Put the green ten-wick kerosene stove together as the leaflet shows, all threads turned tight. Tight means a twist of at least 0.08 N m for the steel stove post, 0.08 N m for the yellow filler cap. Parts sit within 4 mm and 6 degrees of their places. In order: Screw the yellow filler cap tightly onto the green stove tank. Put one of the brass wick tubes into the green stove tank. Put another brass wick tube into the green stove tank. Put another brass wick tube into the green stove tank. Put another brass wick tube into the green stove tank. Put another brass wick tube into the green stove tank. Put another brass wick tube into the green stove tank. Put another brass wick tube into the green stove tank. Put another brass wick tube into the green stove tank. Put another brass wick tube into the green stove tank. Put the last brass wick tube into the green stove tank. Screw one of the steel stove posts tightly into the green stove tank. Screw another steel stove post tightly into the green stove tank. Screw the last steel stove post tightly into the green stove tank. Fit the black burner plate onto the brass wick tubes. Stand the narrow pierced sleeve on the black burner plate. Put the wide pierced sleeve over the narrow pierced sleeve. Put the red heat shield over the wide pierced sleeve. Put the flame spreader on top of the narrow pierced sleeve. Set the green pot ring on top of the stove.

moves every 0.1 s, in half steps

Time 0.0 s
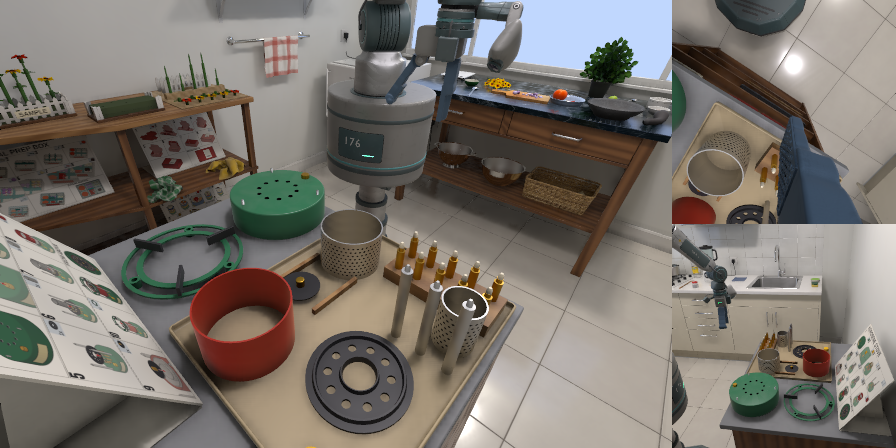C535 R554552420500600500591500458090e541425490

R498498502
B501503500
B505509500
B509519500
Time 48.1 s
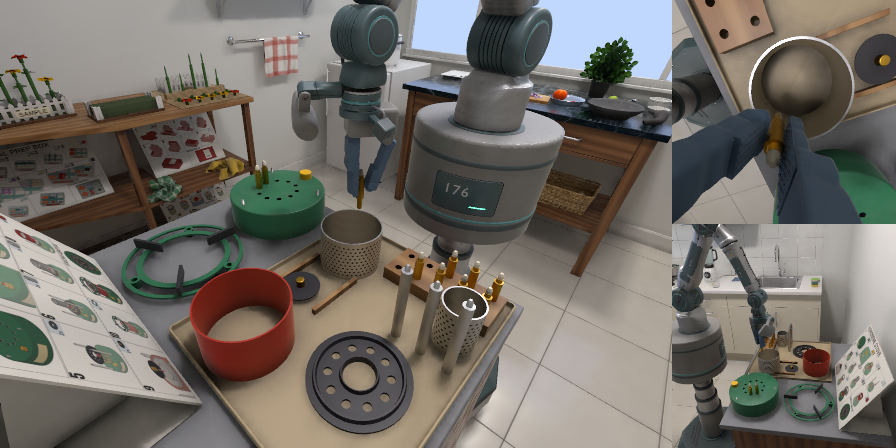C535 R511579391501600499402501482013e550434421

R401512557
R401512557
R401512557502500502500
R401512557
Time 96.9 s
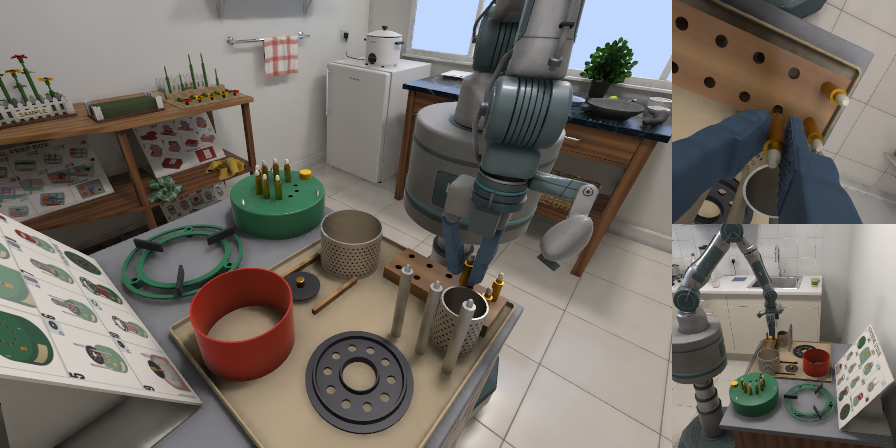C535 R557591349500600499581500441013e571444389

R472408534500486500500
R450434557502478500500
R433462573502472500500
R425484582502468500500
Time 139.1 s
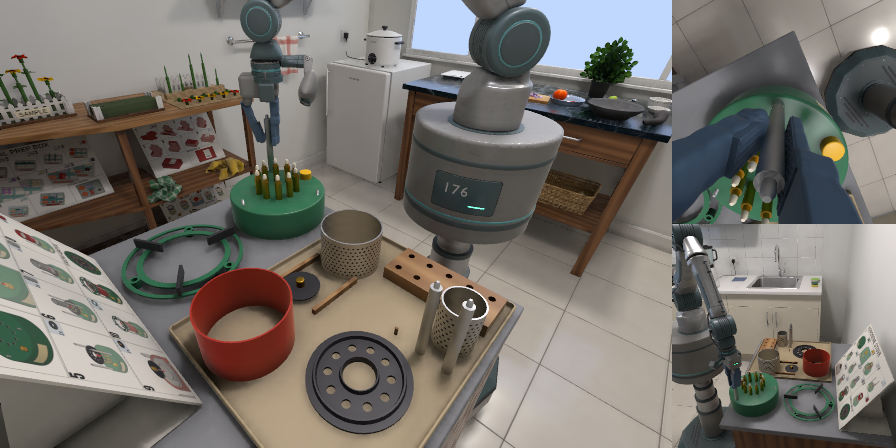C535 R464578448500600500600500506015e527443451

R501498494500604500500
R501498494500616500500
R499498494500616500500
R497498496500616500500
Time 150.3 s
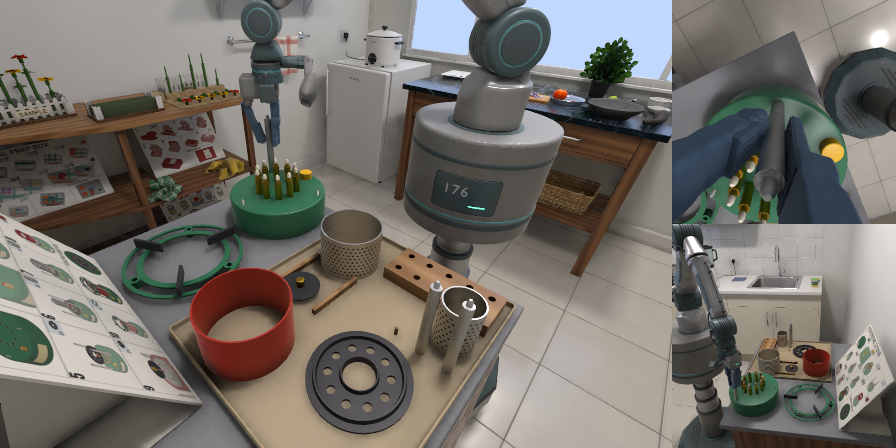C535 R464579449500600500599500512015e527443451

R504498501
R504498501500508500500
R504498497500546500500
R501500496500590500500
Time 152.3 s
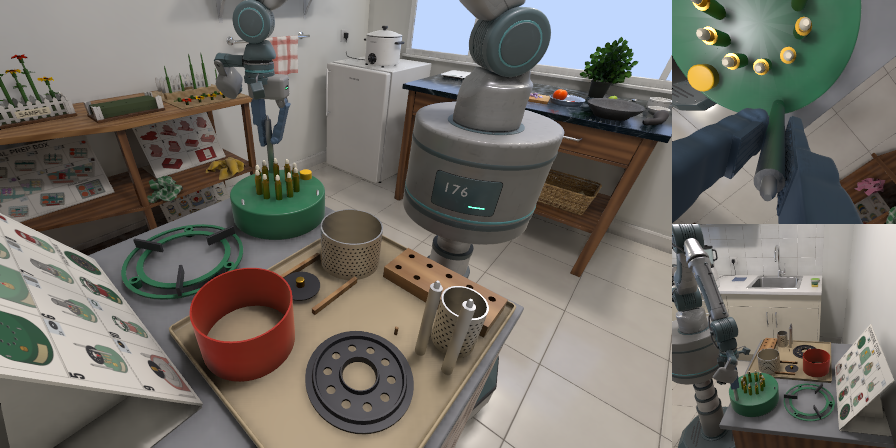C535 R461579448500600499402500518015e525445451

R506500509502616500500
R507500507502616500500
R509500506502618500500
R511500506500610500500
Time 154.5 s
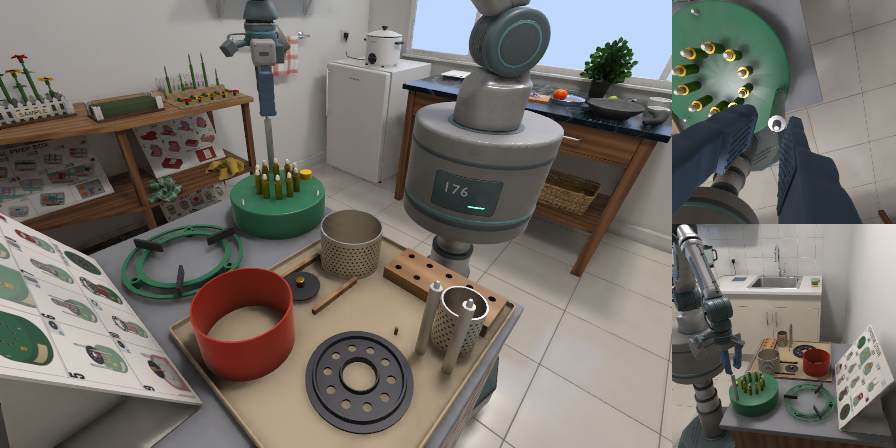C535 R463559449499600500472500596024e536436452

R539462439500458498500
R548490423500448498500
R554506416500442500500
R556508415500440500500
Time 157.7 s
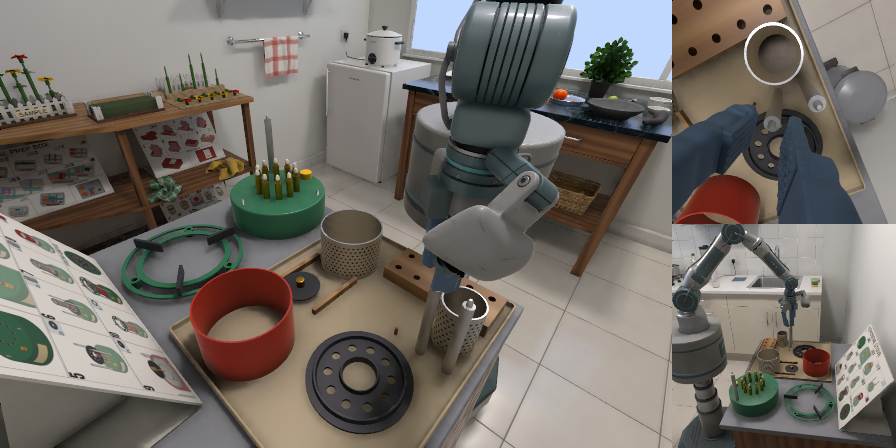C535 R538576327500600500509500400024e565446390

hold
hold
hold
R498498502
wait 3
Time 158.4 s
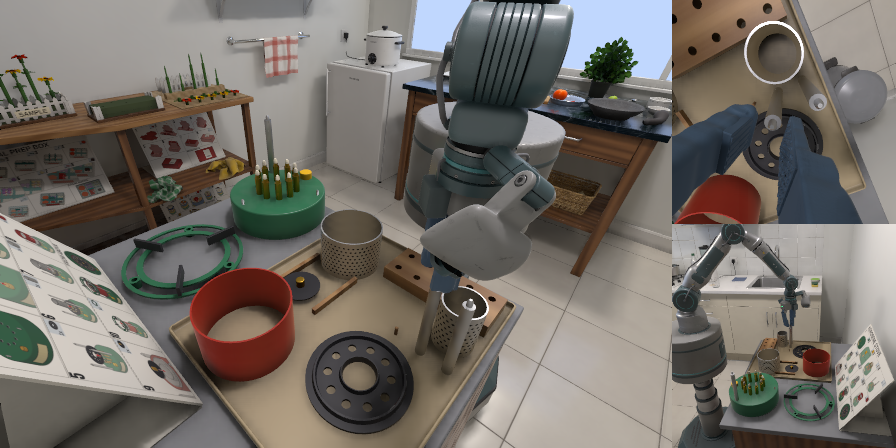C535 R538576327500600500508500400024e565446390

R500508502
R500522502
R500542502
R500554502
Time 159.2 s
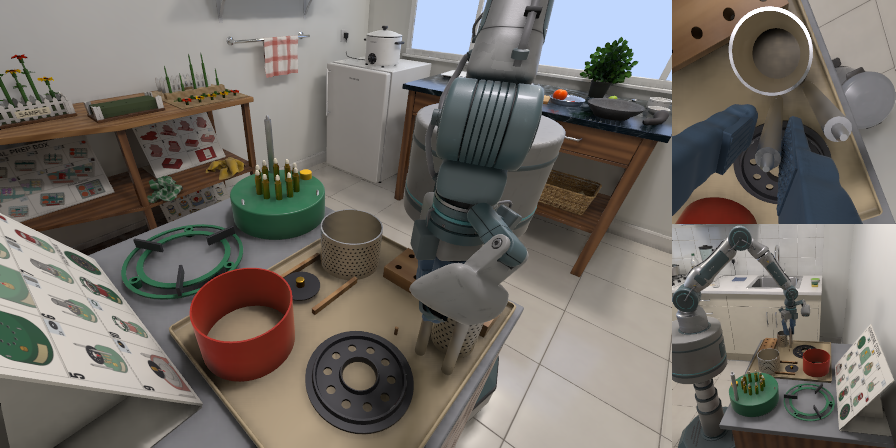C535 R538591327500600500508500400024e562453383

hold
R499498504500500500500
hold
R500498502
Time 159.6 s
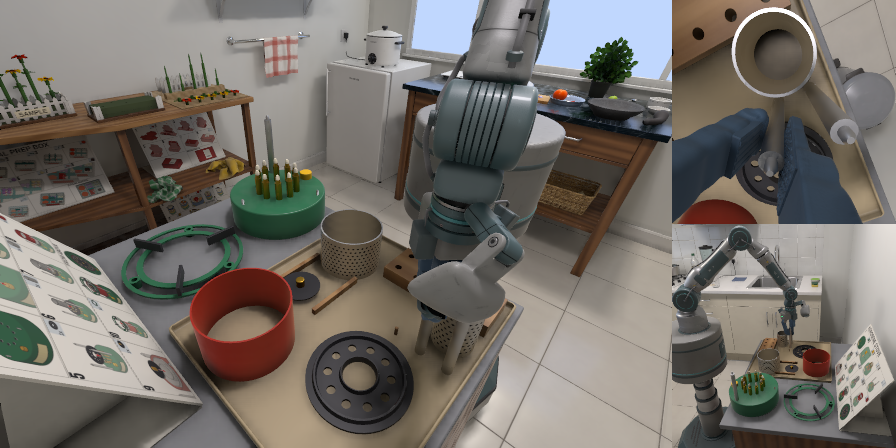C535 R538591328500600500508500400015e562453383

hold
R500496502
R500480502
R497460505500496500500
R484442520500480500500
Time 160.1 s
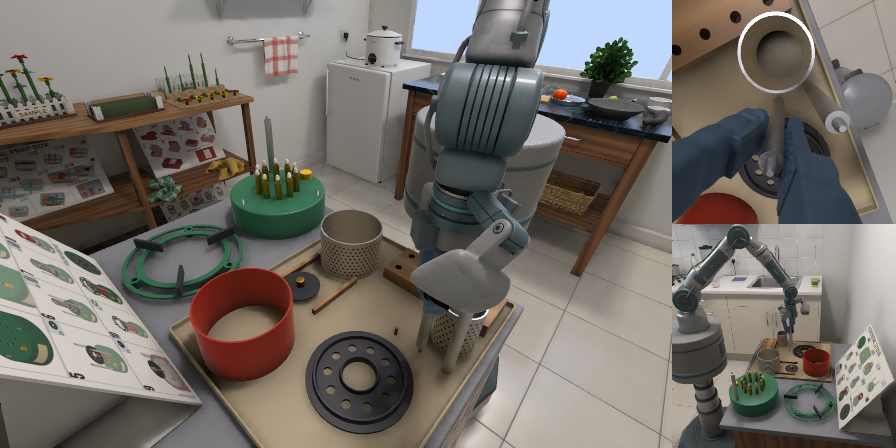C535 R537587328500600500510500400015e562451385

R463440540500460500500
R444454558500440500500
R434474568500428500500
R429486571500422500500
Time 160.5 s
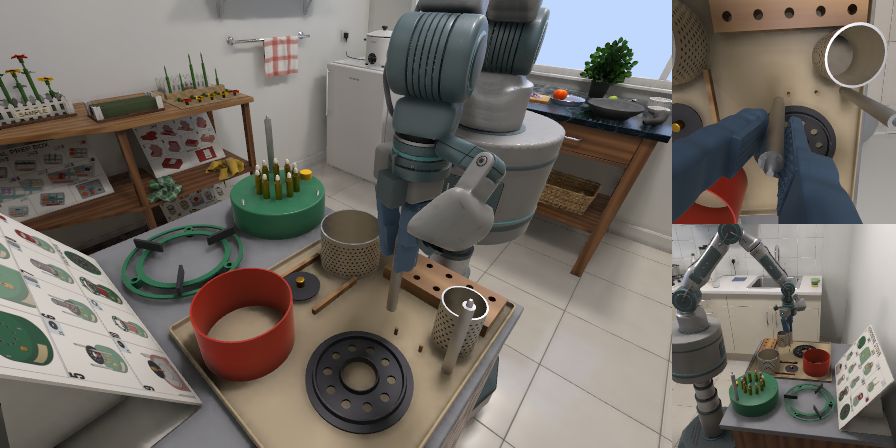C535 R527579338500600499547499411015e559444395

R429488571500422500500
R431488573502422502500
R431488573502422502500
R431486573502422502500
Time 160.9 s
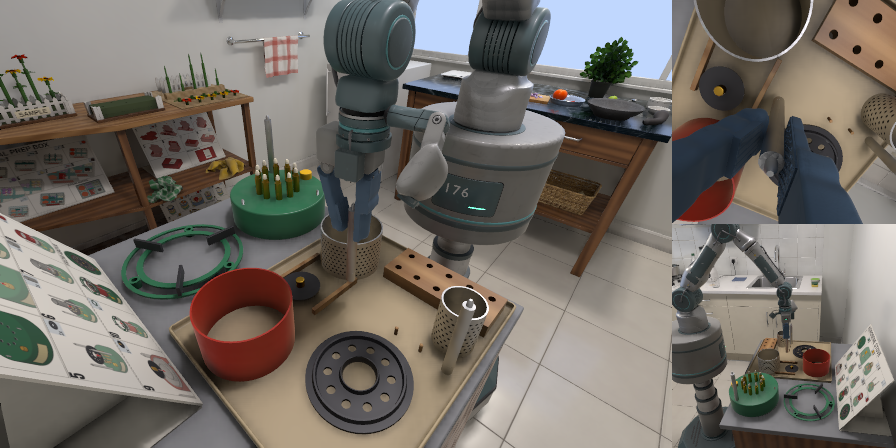C535 R510576355501600500590499456015e552442403

R431486573500422502500
R431486573500420502500
R431488573502420502500
R429488571502422502500
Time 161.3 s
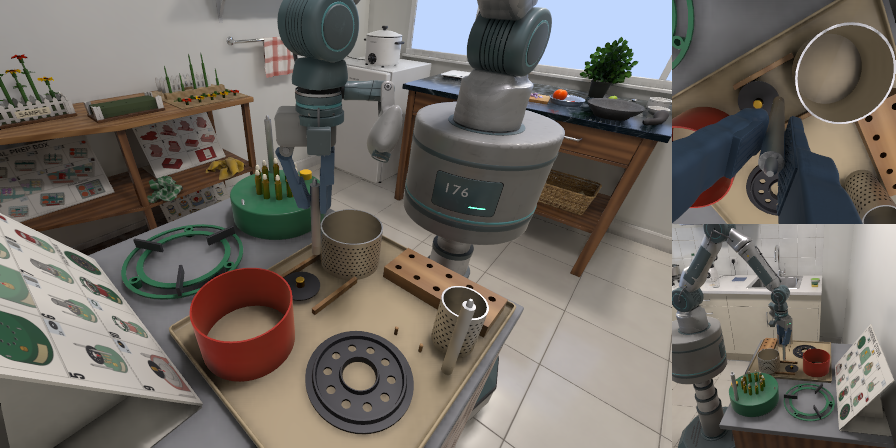C535 R496574370500600500599500512015e546440411

R431486571500422500500
R431486571500422500500
R431486573502420502500
R431488571503420504500
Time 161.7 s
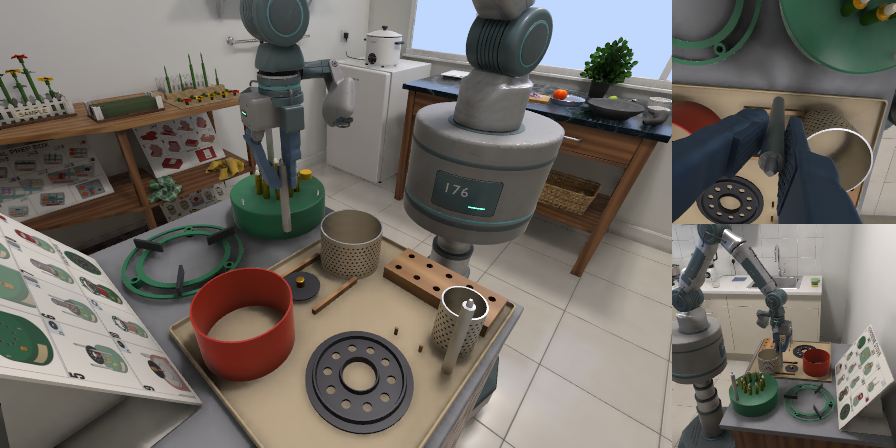C535 R480572384501600500578500563015e539441419

R433488571500422502500
R433486571500422502500
R431486573500422502500
R431486573502422502500
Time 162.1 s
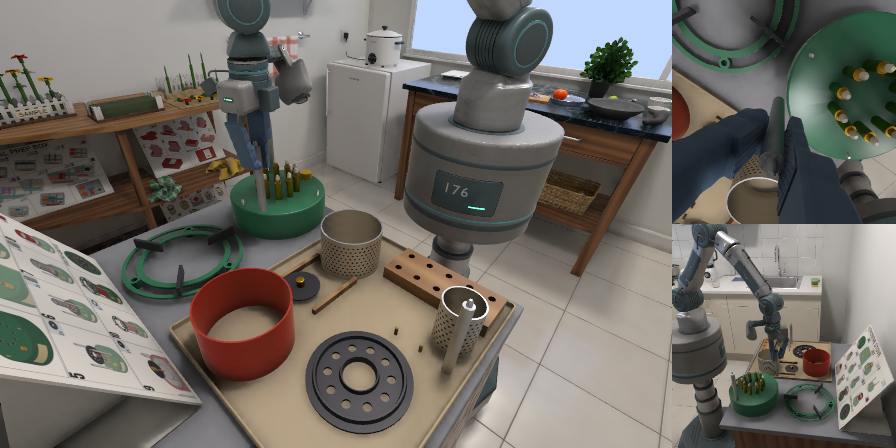C535 R466570399500600499532501595015e533443427

R434488568500424502500
R448490555500438502500
R463490540500456502500
R482492520502476502500
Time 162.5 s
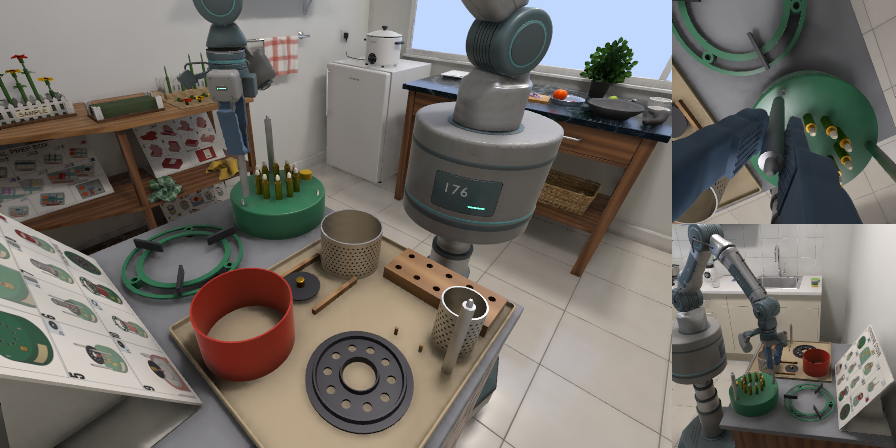C535 R455568409500600500492500600015e527445432

R497496507
hold
hold
hold
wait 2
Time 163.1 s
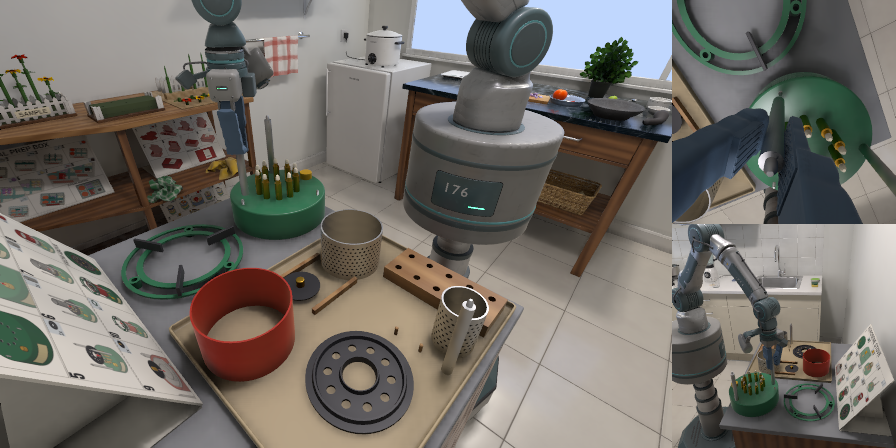C535 R455568410500600500491500600015e527446432

hold
R504496499
hold
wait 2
R496500503
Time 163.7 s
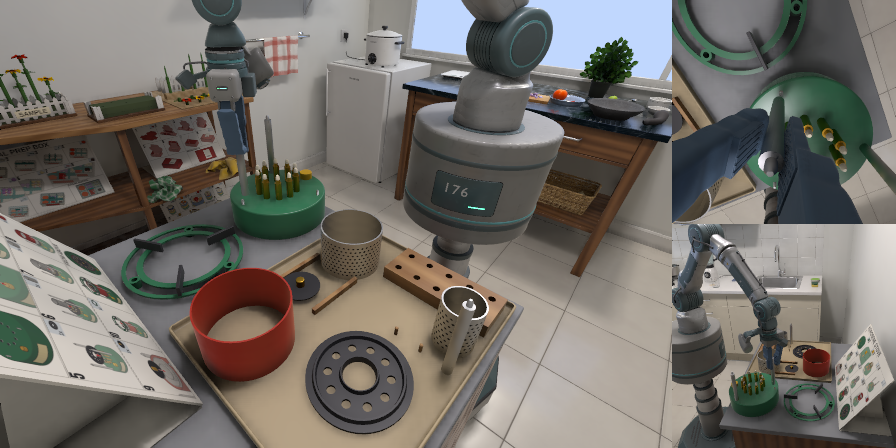C535 R455568409500600500491500600015e527446432

R490502502
R490506502
R498510500
R502512502
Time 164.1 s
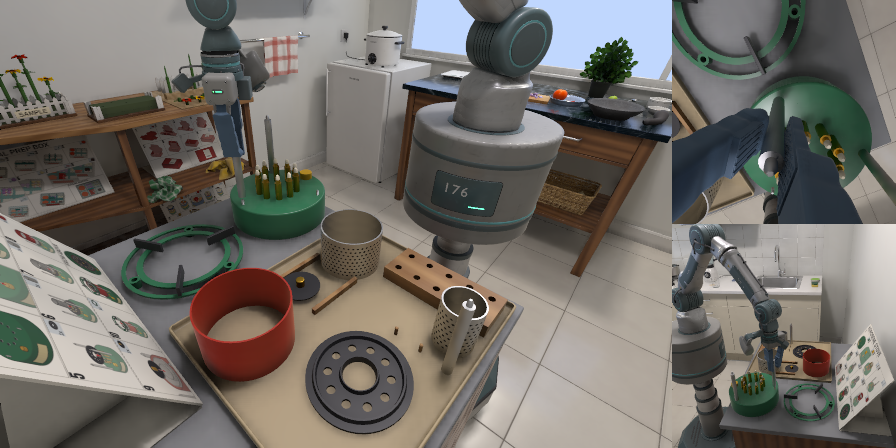C535 R453570409500600500491500600015e525447432

R504510501
R502508502
R502506502
hold
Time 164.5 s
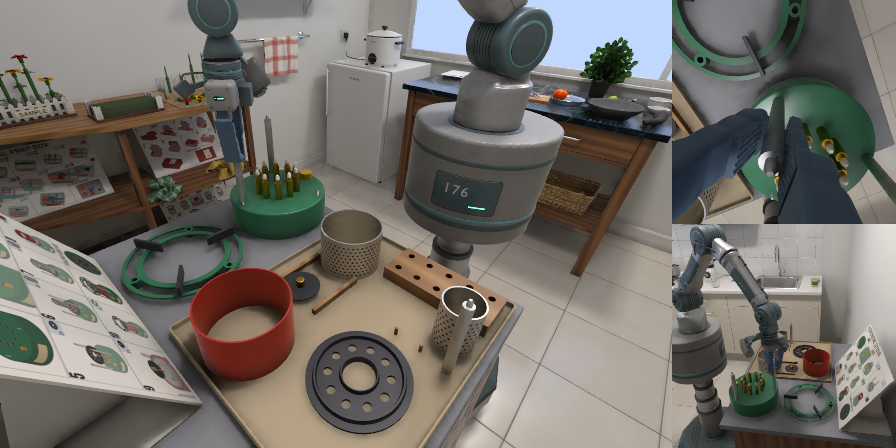C535 R453573409500600500491500600015e524448432

R504498501
hold
hold
hold
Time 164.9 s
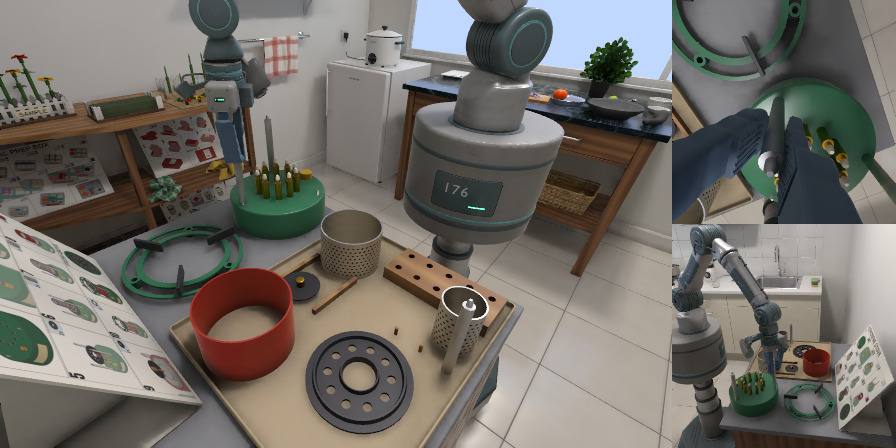C535 R453573409500600500491500600015e524448432

R504502501
R504506501
R504506501
R505502503500508498500
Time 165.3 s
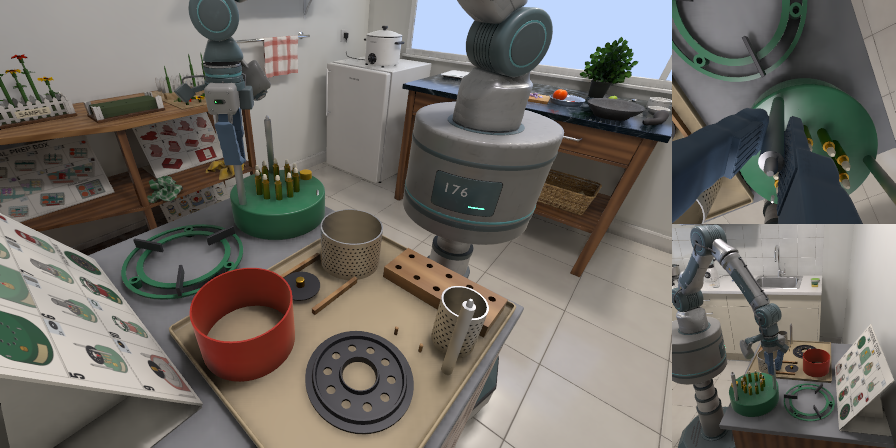C535 R453574409500600500492500600015e524449432

R509502502500546500500
R511502502500588500500
R513502502502612500500
R512502500500618498500
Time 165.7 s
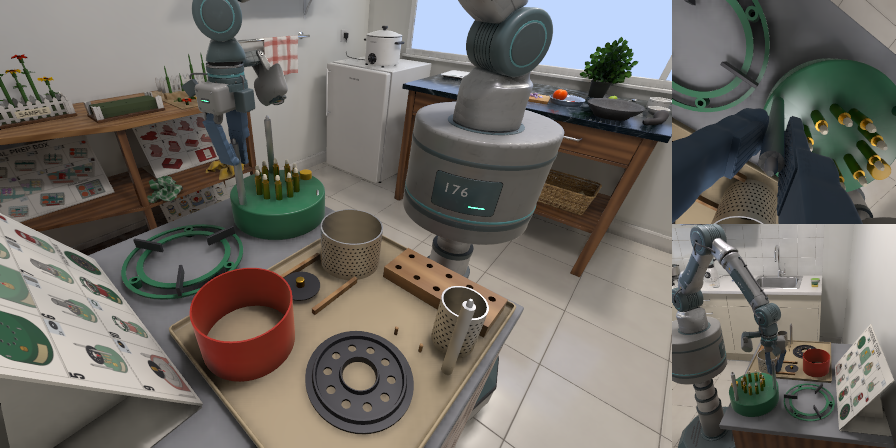C535 R454574409500600500551500586015e524448432

R512502500500618498500
R510502498500618498500
R509502496500616498500
R507502496500616500500
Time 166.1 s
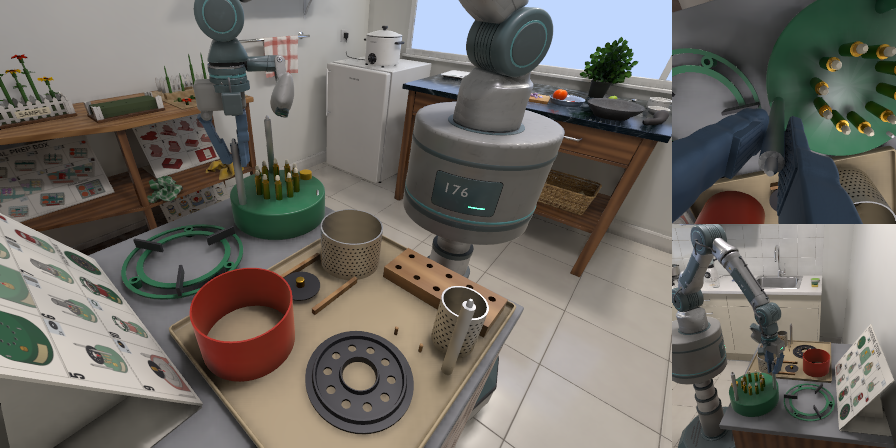C535 R455574408500600500598500520015e525448431

R507502496500618500500
R505502495500618498500
R503502495500618498500
R501502496500618500500
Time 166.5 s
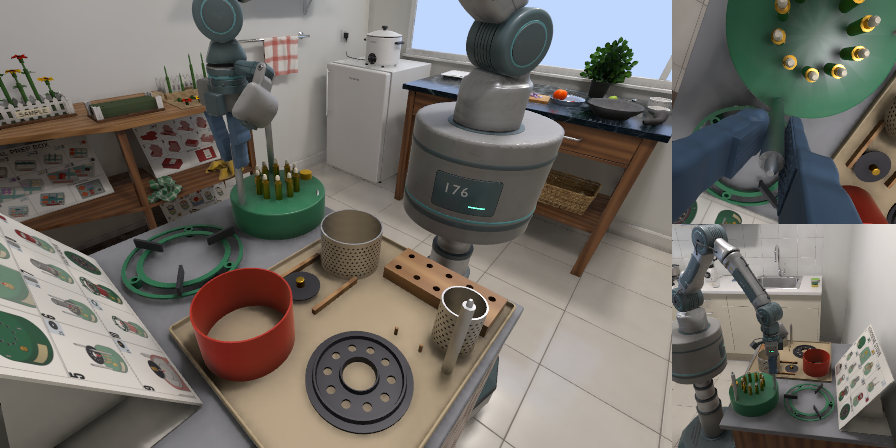C535 R455574407500600500580500441015e524448430

R502502498500618500500
R500502498500618500500
R498502500500618500500
R498502500500618500500
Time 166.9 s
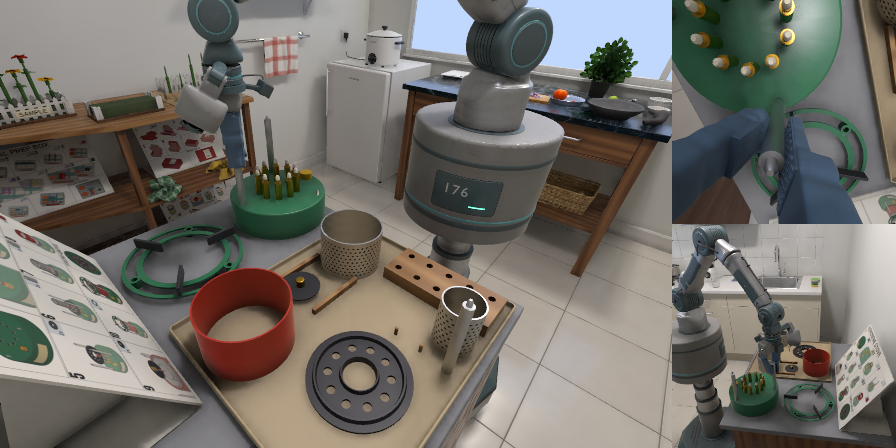C535 R454574406500600500510500400015e524449430

R498502502500618500500
R499502504500618500500
R499502506500618500500
R499504506500616500500
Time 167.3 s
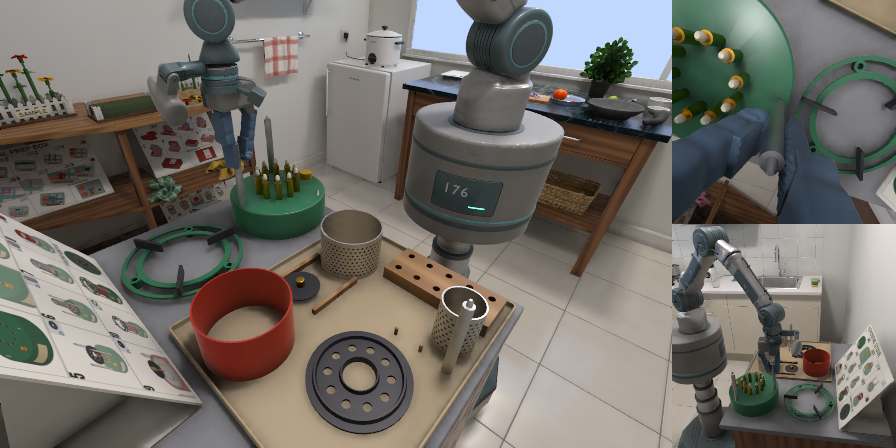C535 R452574406500600500433500426015e523450430

R500504508502616500500
R502504510502618500500
R502504510502618500500
R504504511502618500500
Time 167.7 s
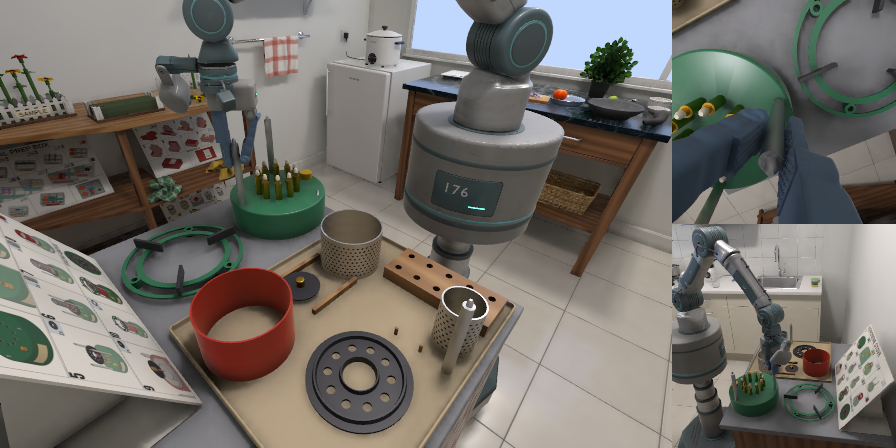C535 R452574407500600499401500490015e522450431

R506504511502618500500
R506504511502618500500
R508504511502616500500
R510504508502610500500
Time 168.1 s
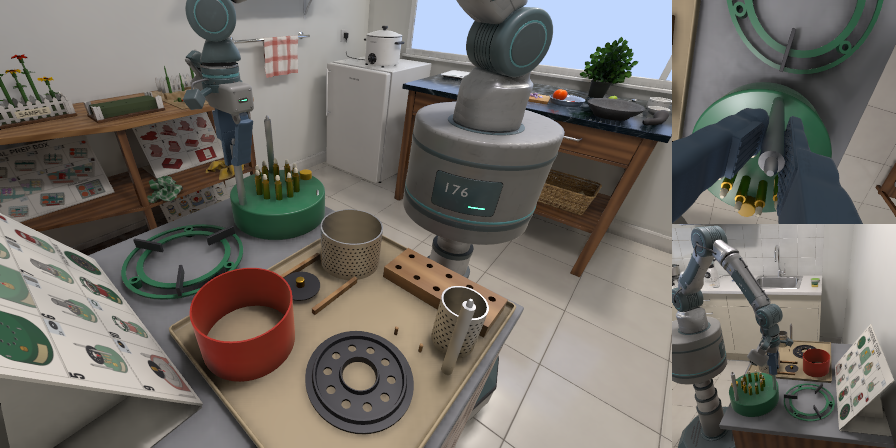C535 R452574409500600499433500574015e523450431

R507504507502572500500
hold
hold
hold
R505504503502500500510
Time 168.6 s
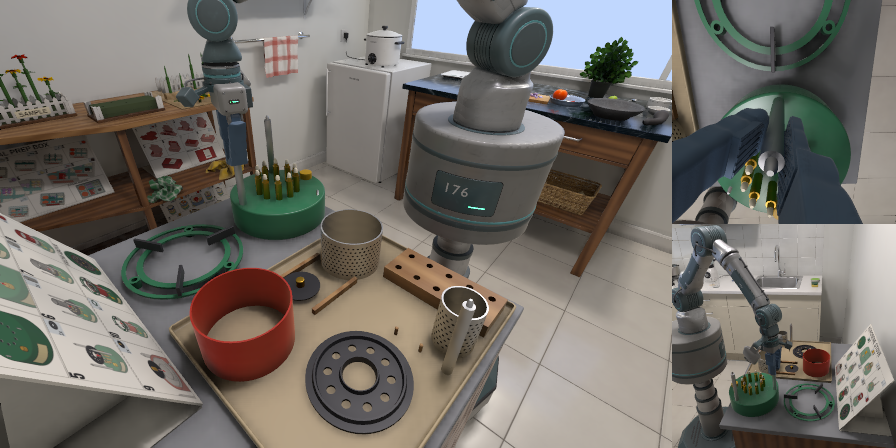C535 R452574409500600499450500587015e523449432

hold
hold
hold
R502494502500488500500
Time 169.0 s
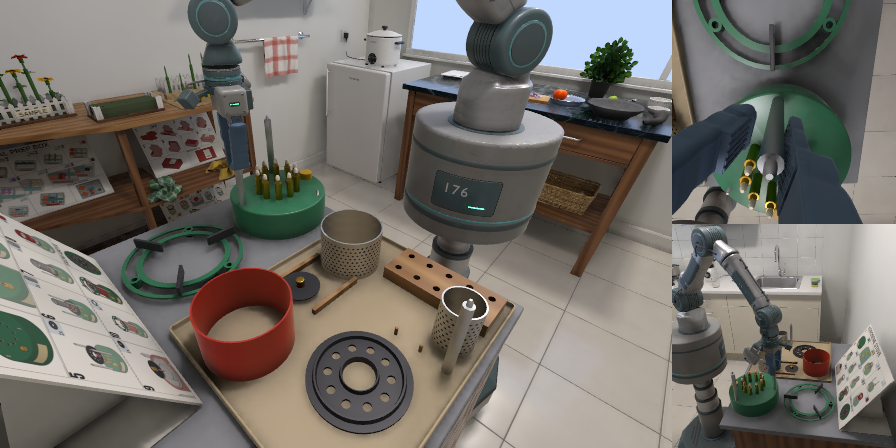C535 R453575409500600500450500587025e523450431

R499492504500466500500
R497490505500436500500
R496494499500404500500
R496496493500386500500
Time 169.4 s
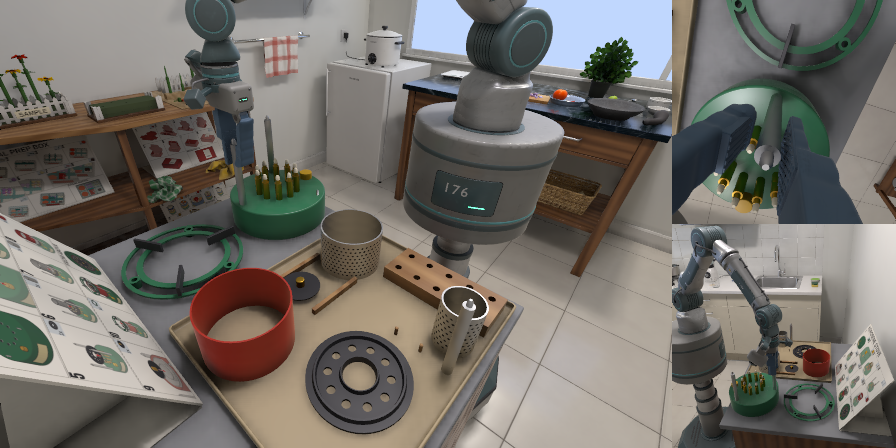C535 R452574410500600500425500566025e523450432

R498498488500378500500
R502498489500378500500
R504498489498378500500
R506496491498378500500
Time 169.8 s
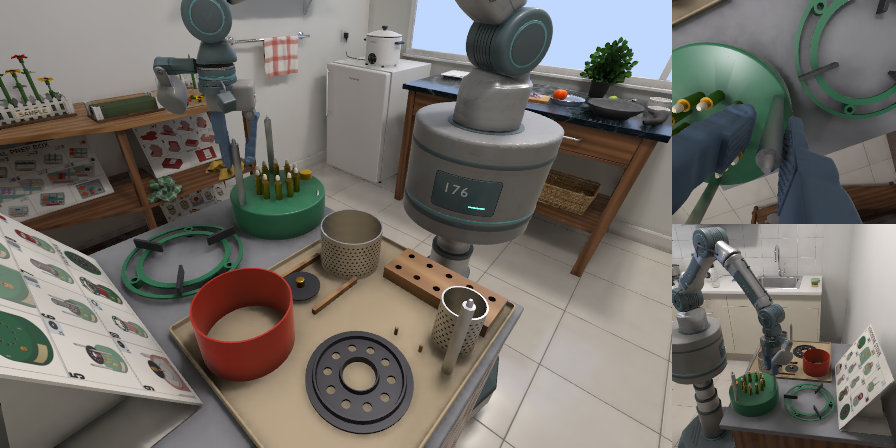C535 R451574407500600500403500475025e522451430

R508496490498378500500
R511496492500378500500
R513496493500378500500
R514496497500378500500
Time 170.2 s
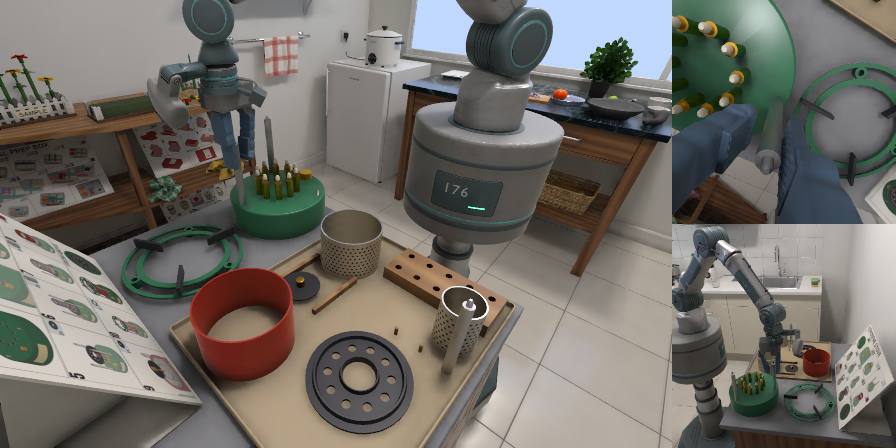C535 R453574405500600500458500409025e523450429

R514498499500378500500
R515498503500378500500
R515498505500378498500
R514496507500380498500
